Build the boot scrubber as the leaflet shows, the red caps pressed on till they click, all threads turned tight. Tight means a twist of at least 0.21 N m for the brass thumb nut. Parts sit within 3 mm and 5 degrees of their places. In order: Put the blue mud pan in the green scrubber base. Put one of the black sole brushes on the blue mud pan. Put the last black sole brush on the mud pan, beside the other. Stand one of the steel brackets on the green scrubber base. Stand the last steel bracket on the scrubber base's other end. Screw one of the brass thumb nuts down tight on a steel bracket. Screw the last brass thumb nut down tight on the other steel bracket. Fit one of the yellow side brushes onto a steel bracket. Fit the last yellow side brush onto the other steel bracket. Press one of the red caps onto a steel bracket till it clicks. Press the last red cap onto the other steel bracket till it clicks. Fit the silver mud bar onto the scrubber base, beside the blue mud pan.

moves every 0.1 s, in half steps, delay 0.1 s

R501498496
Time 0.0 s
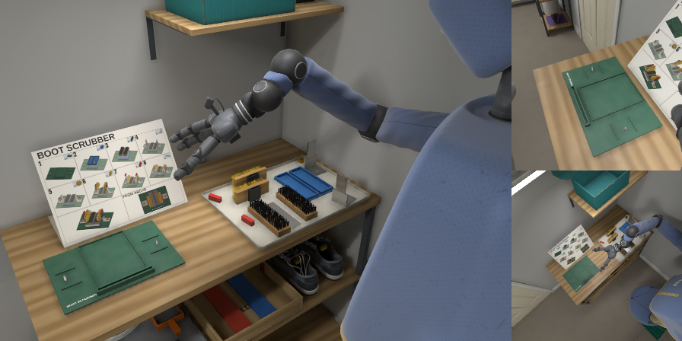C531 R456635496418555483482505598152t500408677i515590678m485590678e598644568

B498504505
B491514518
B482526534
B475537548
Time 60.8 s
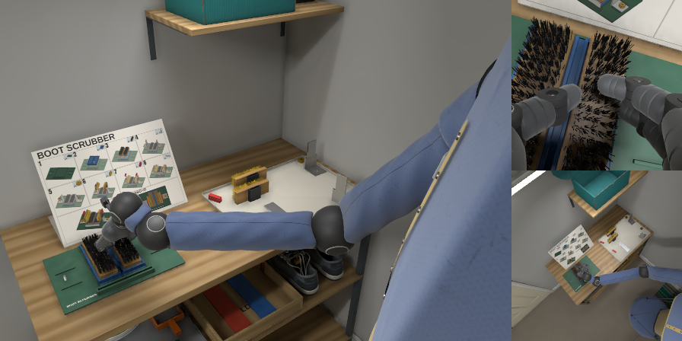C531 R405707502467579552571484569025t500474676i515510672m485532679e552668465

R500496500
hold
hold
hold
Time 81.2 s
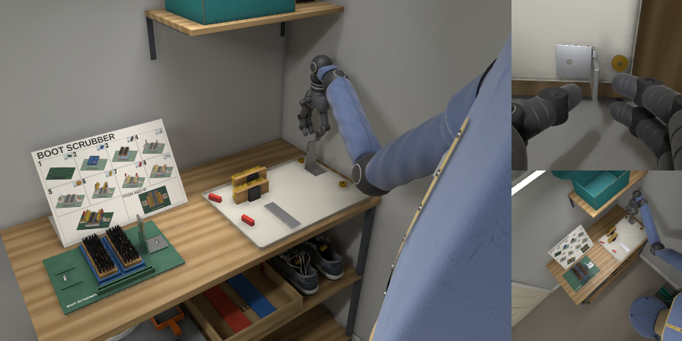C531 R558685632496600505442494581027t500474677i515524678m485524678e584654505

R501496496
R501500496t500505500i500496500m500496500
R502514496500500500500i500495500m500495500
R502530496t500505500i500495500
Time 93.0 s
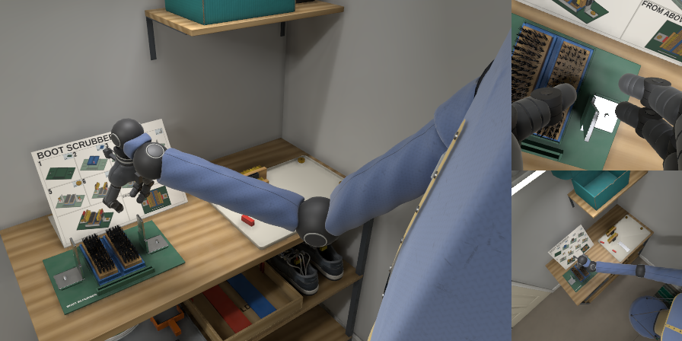C531 R417681518477593529558489581040t500468676i515530678m485530678e548666466

R590504570511476509500
R591506564509476507500
R593506562505476507500
R595508558503476504500
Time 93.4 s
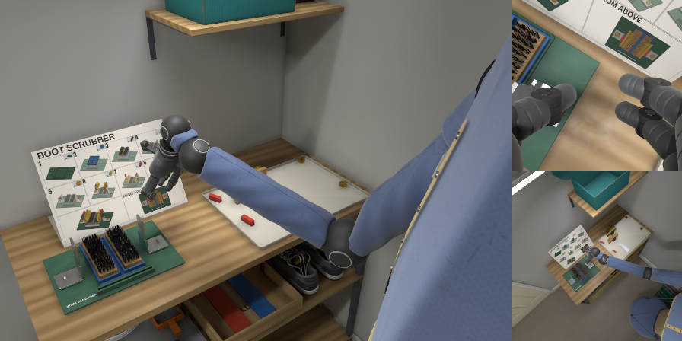C531 R437682533465589528543488589040t500468676i515530678m485530678e561677455

R596510554502478500500
R596510552502478498500
R600512551501476496500
R601514547499476494500
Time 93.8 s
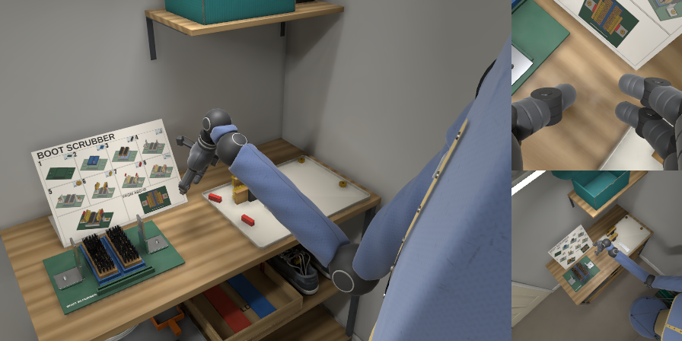C531 R458685545461589522526488596040t500468676i515530678m485530678e561681441

R599512545497478492500e478496481
R602512541497478490500e482492498
R602514539498476488500e490492513
R602514541498476488500e495492524
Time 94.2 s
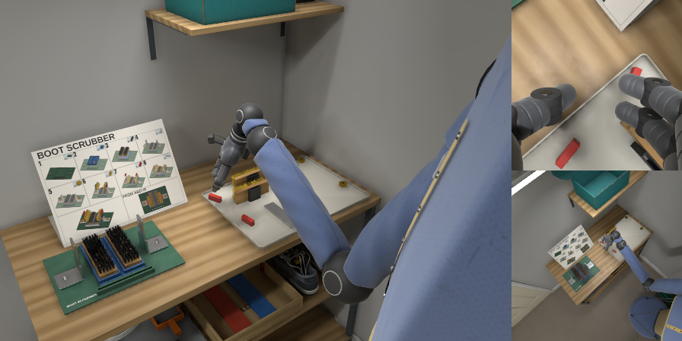C531 R480689554463592514508489599040t500468676i515530678m485530678e557680437

R600514541498476488500e500494532
R602512539498476488500e507494539
R600512539500478486500e513496542
R602512541500478486500e519496545
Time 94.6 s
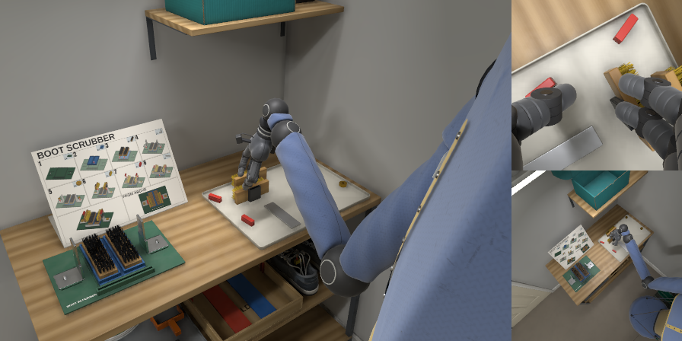C531 R502692563469595507490490599040t500468676i515530678m485530678e557679443

R602514539500476488500e524496547
R602512539500476488500e528498548
R600512539502476488500
R602514539502476488500
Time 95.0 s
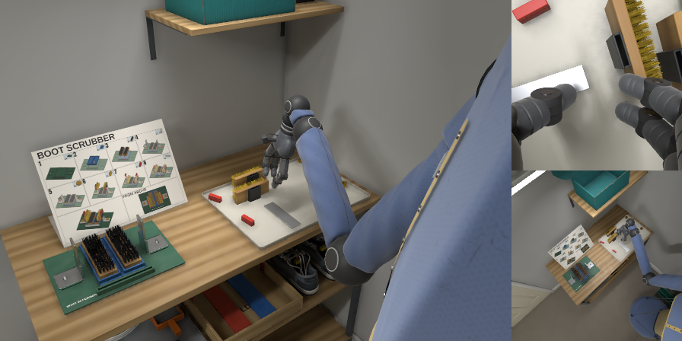C531 R524696572476597502472491595040t500468676i515530678m485530678e562679451

R602514539502476488500
R602512539503476488500
R602512539503476488500
R602514539503476488500
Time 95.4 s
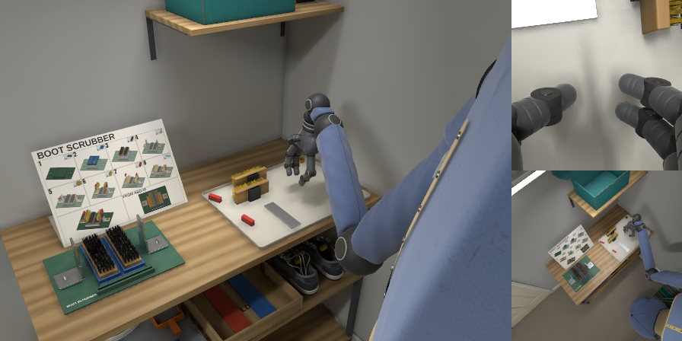C531 R546700581484599499454493589040t500468676i515530678m485530678e570679459

R602514539505478489500
R604514539505478489500
R600512537505478491500
R594512534505478491500
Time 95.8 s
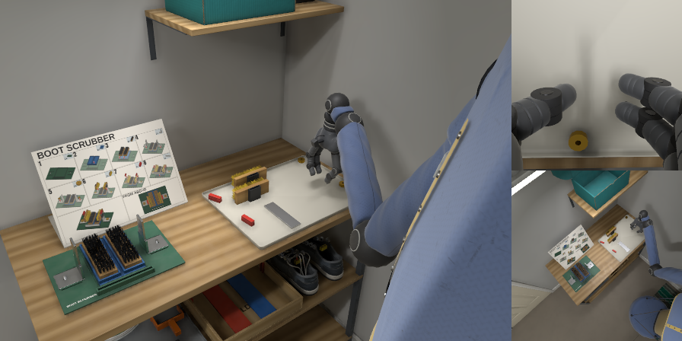C531 R568704590491600500439494579040t500468676i515530678m485530678e581679467

R585512531505480491500
R571514525505482493500
R552520517505488495500
R533524510504492497500
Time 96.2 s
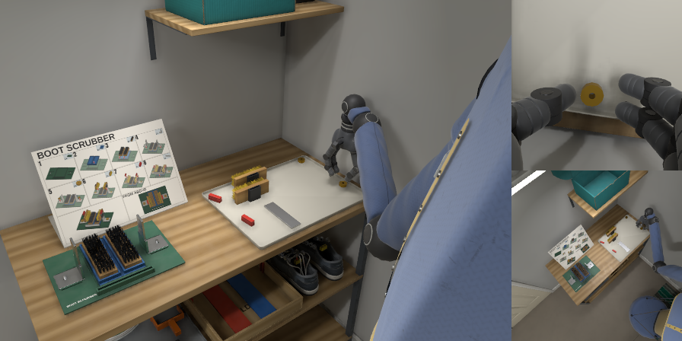C531 R584708596496600502429495570040t500468676i515530678m485530678e590679470

R516514504
R504502499
hold
hold
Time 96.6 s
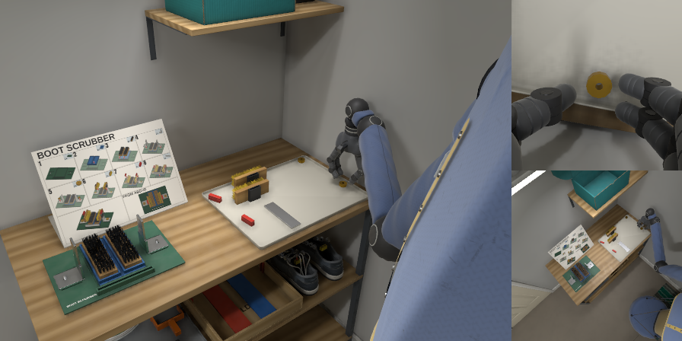C531 R586711597497600503428495569040t500468676i515530678m485530678e592679470

hold
hold
hold
R499496496
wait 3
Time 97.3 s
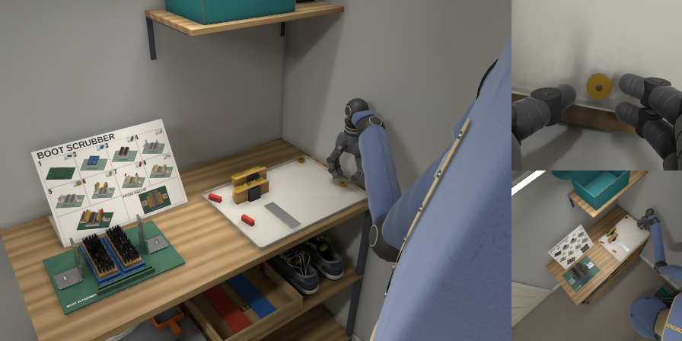C531 R586711597497600503428495569040t500468676i515530678m485530678e592680470

R502512498t500504500i500495500m500496500
R502526500
R502530498t500504500m500496500
R500524498500500500500t500504500i500495500m500496500
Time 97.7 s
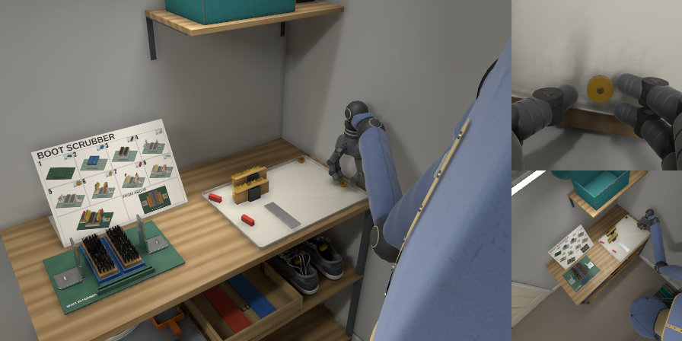C531 R586715597497600503428495569033t500472676i515527678m485527678e593680469

R499512496t500504500i500495500m500496500
Rt500504500i500495500m500496500
Rt500504500i500495500m500496500
Rt500504500i500495500m500496500
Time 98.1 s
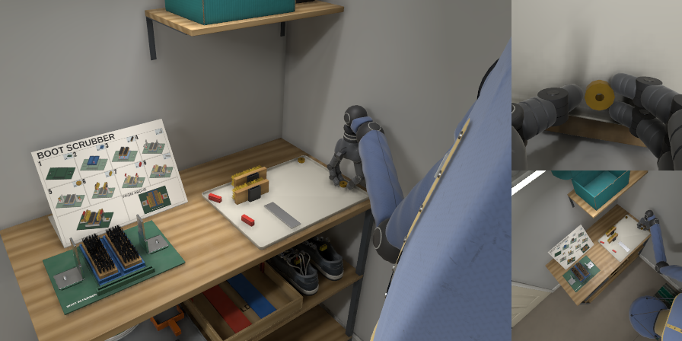C531 R586717597497600503428496569024t500476676i515522678m485523678e594680469

Rt500501500i500499500m500496500
Rt500499501i500501500m500496501
Rt500502499i500497499m500499500
Rt500508498i500493498m500496498
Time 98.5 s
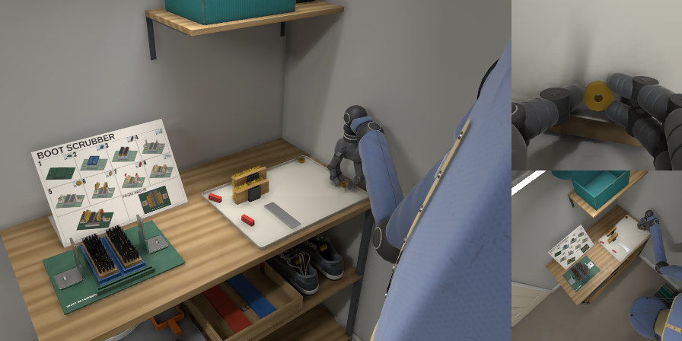C531 R586717597497600503428496569021t500476676i515520678m485520678e594680469

Rt500513495i500489496m500493496
R500500498t500514496m500492497
Rt500513496i500491497m500491497
Rt500512496e489492509
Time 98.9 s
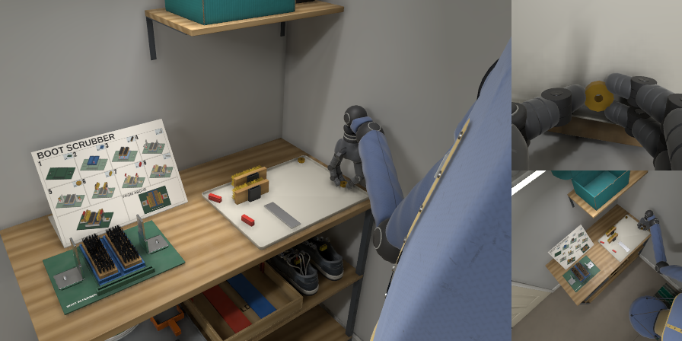C531 R586717597497600503428496569017t500479676i515518677m485519677e594680469

Re480490514
Re478490515
Re480490516
Re482488516
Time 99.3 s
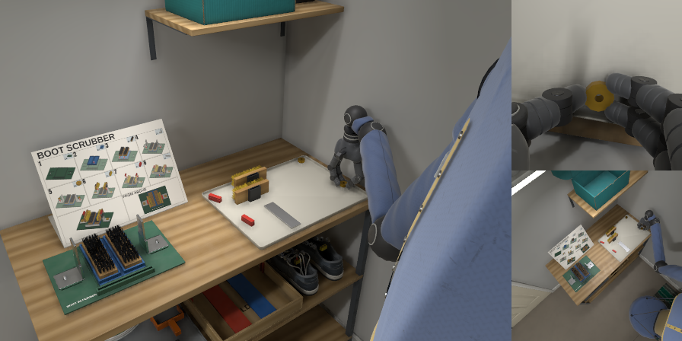C531 R586717597497600503428496569017t500479676i515518678m485519677e589678471

Re482486518
Re481486520
R493486493502500502500
R480464485503500504500
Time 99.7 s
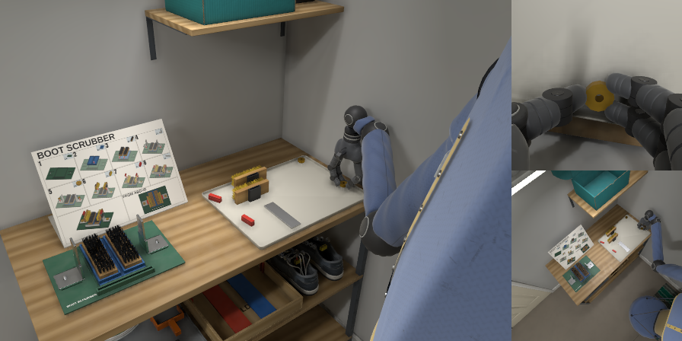C531 R586717597497600503428496569017t500479676i515518678m485519677e583676473

R455454472507502507500e444494481
R425460456511502511500e431500459
R408472444510502513500e435506439
R405480442512502516500
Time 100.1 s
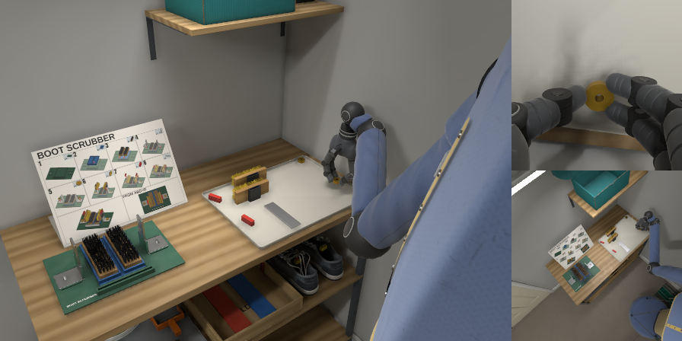C531 R573710590490599509429486569017t500479676i515518678m485519677e569677463

R404484444512500516500
R404486444512500516500
R406484446512502516500
R404486444514502518500
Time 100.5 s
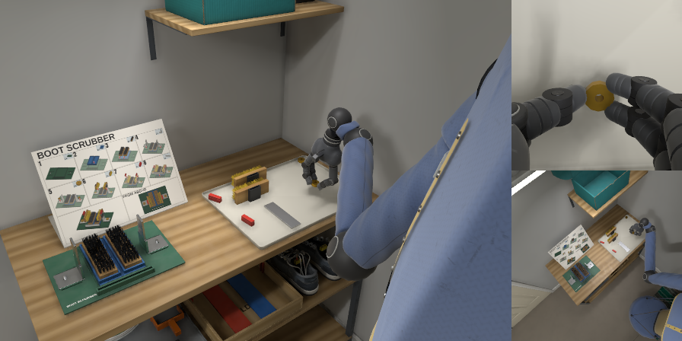C531 R552707579479596519432472568017t500479676i515518678m485519677e559679446

R405486442514500516500e481510427
R405484442514502516500
R404484444514502518500
R406486444512500518500
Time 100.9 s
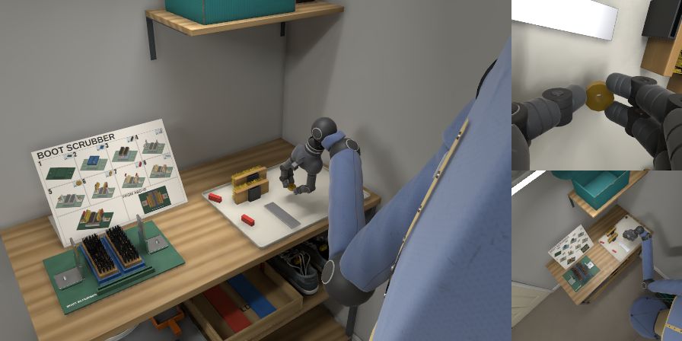C531 R531704567469591529437458566017t500479676i515518678m485519677e559683429

R406486444512500516500
R406486446514502516500
R406488446512502516500
R406488446510500513500
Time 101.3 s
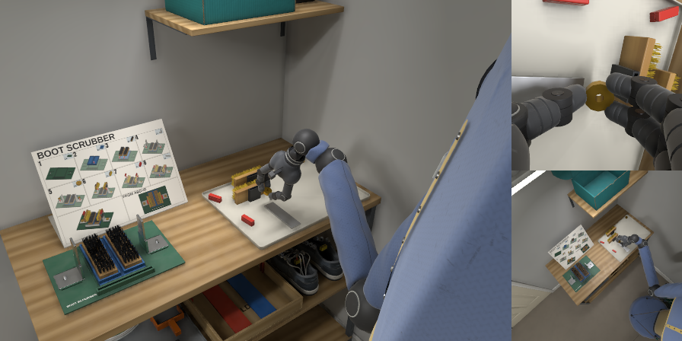C531 R510701556461584537443446562017t500479676i515518678m485519677e581690422

R402490445509500511500
R402492445507500509500
R400494445
R402494445500500502500
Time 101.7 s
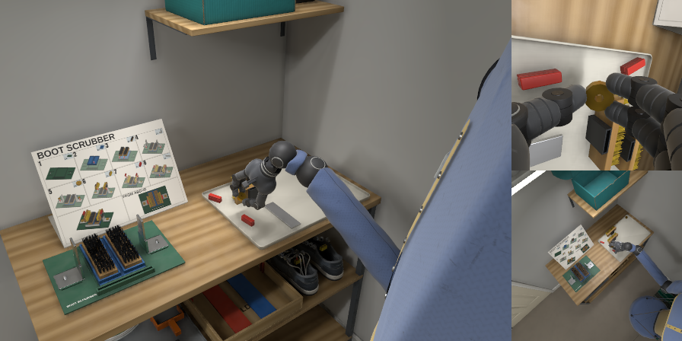C531 R489699544456580542447439559017t500479676i515518678m485519677e604692434

R400494447496500498500
R400498447493500493500
R400500447487500488500
R400502447480502481500
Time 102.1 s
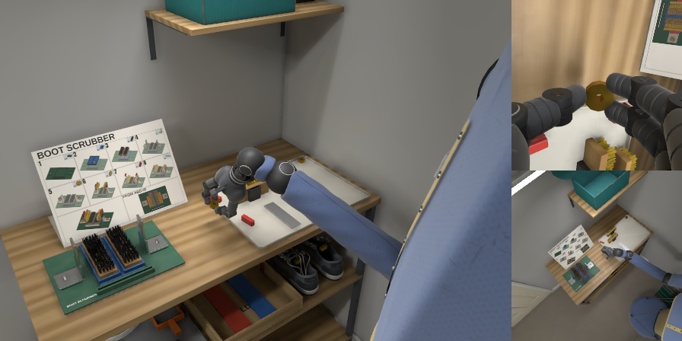C531 R467700533460583539445444562017t500479676i515518678m485519677e597689447

R404504450477500477500
R411506454475500475500
R417508455473500472500
R420506460473502472500
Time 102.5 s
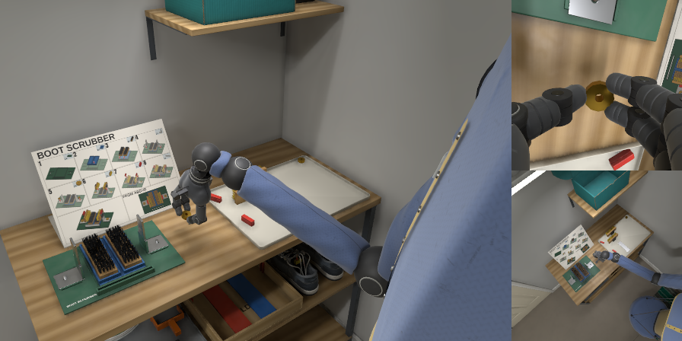C531 R447702523475594524438466570017t500479676i515518678m485519677e567682446

R426506462475502475500
R438508468479502477500
R451516474484500484500
R466522482489500491500
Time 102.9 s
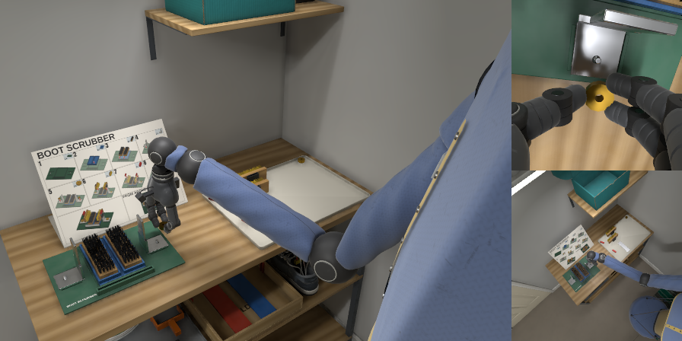C531 R432705515493600507434490575017t500479676i515518678m485519677e545671448

R485518488495500495500
R495504495
hold
hold
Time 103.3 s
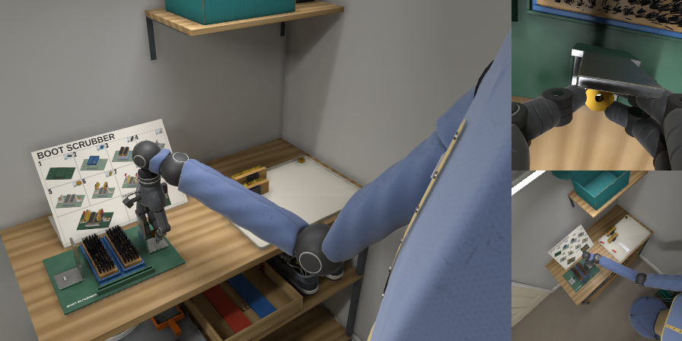C531 R429708513497600503434496575017t500479676i515518678m485519677e542669448

R501498496
R501500496502500500500
R503504494
R503508494502500500500
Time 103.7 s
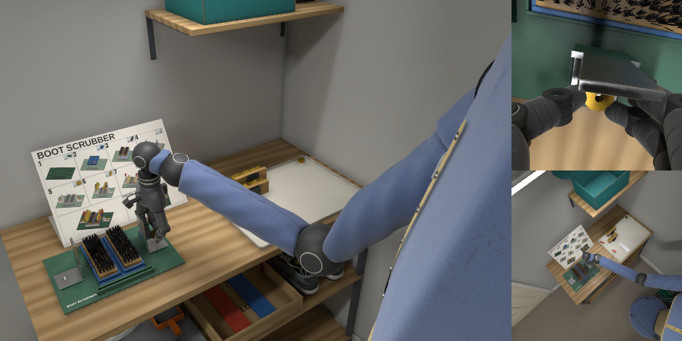C531 R429709513497600504434495575017t500479676i515518678m485519677e543670448

R502508496
R500506498
R500506498
R501508496
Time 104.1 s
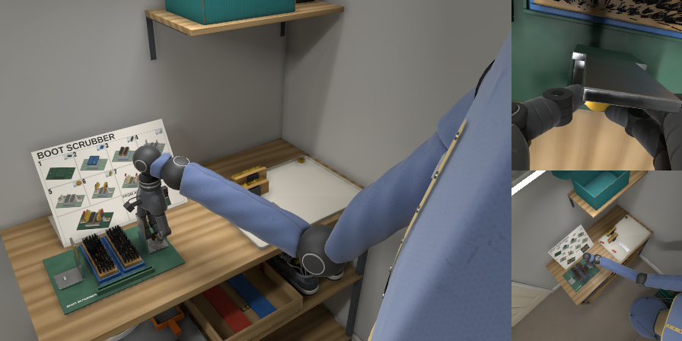C531 R429712513497600504434495575017t500479676i515518678m485519677e544670448

R501508496
R500506498
R502502498
hold
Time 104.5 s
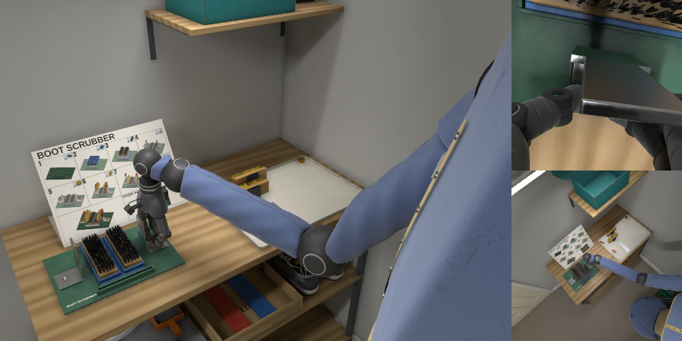C531 R429713513496600504434495575017t500479676i515518678m485519677e544671448

R501498496
hold
R501498496500502500500
R501498496500510500500
R501498496500518500500
R501498496500524500500
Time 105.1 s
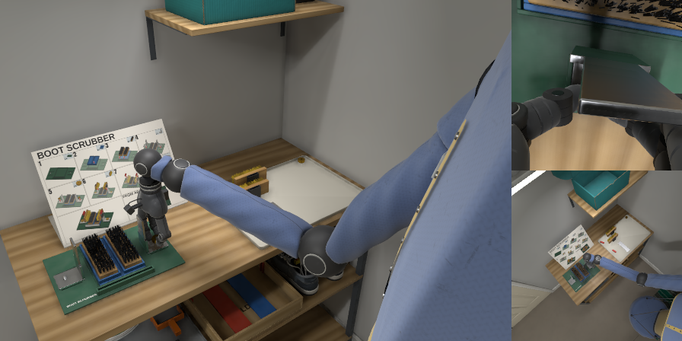C531 R429713513497600504438495578017t500479676i515518678m485520677e544671448

R500498498500528500500t500510496m500489496
R500498498502528500500
R501498496502524500500
R501498496500514500500
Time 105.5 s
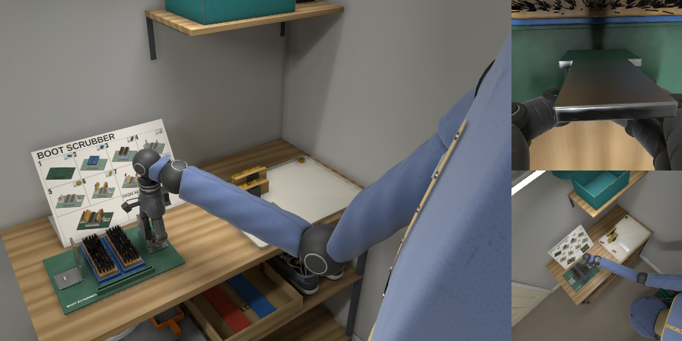C531 R429714513497600505454494589017t500479676i515518678m485519677e545671450

hold
hold
R507498521498500498500t500505498i500495498m500495498
R511496540496500498500t500499500i500499500m500499500
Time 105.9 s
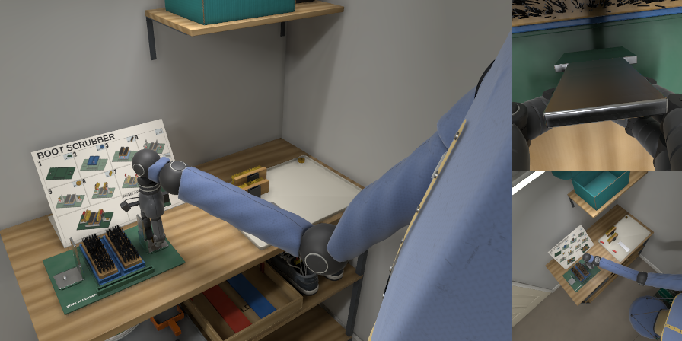C531 R429714513498600505458495590017t500479676i515517677m485519677e544670450

R506496529496500498500t500501500i500503501m500504501
R496498503t500504498i500505500m500507501
R479498487t500504498i500506500m500507500
R478496485i500505500m500505500
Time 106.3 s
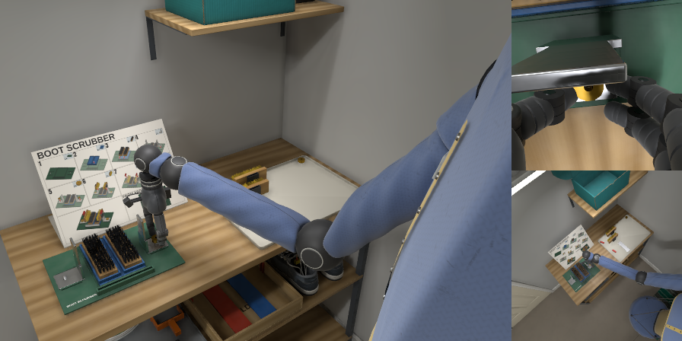C531 R430714516499600502457498590027t500470677i515519677m485521677e542668451

R499496476t500505498
R524496469t500506498
R534496484i500502500
R532496504t500501500i500502500m500501500
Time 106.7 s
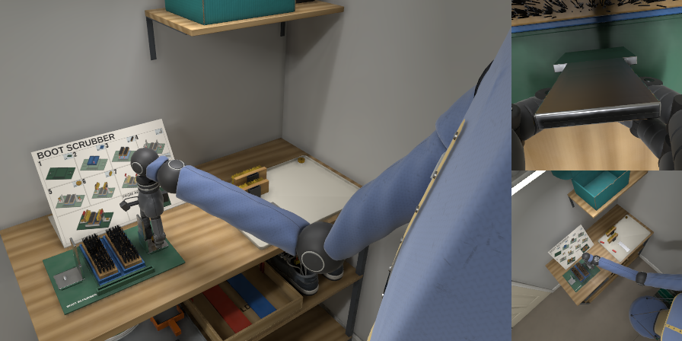C531 R431713512499600503457497590030t500474675i515528679m485525677e546671448

R535498508t500499501
R532498504t500499501i500493498
R498498518500500500500i500491498
R460496533i500490497
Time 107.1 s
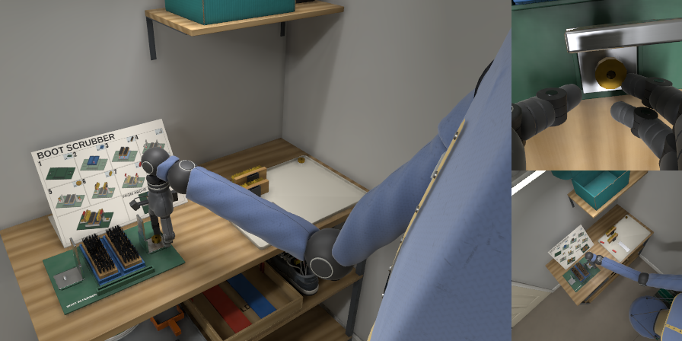C531 R437714514499600503458497590032t500473676i515531679m485525677e548673449

R457496519i500494499
R473498493t500499500i500500501
R476498481t500504499i500502501m500501501
R478498483t500506499i500503501
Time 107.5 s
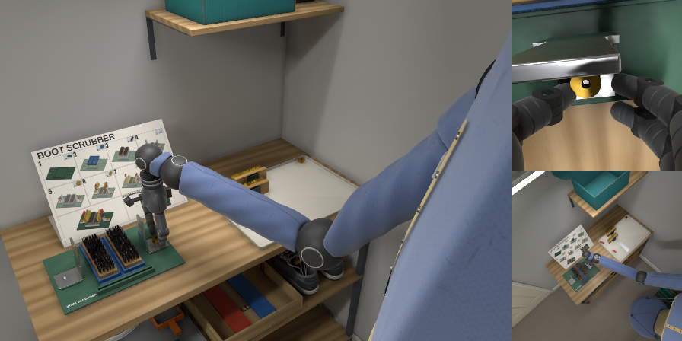C531 R430713516499600502457498590034t500468677i515524678m485526677e542668451

R501498476
R526500469t500507499
R536498482t500504499
R534496504t500499500
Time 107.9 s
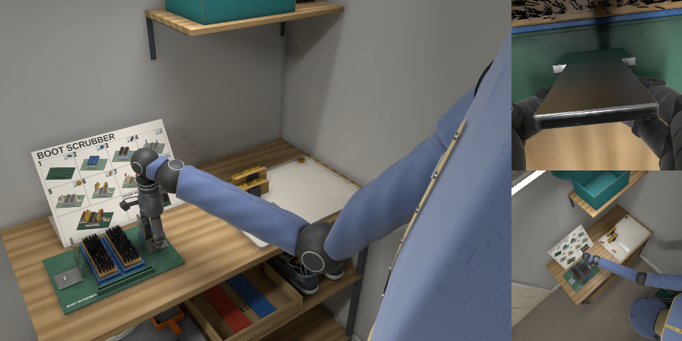C531 R431714512499600503457497590031t500474676i515528679m485527678e546672448

R535498508i500496499
R530498504i500493498
R496498518i500492498
R462496533i500491498
